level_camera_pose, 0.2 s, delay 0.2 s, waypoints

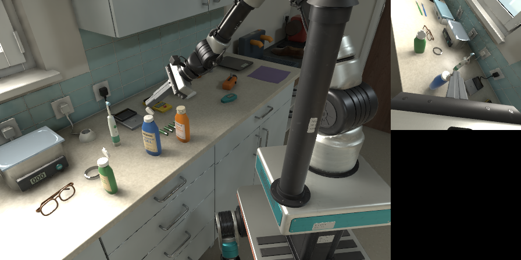R -179 467 862, -77 64 4, -27 -39 88, 0. Camera 678, -2 56 82, 100 4 0
R455617465423564504473461588000

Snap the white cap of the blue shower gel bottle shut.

R452621460423564504473462588000
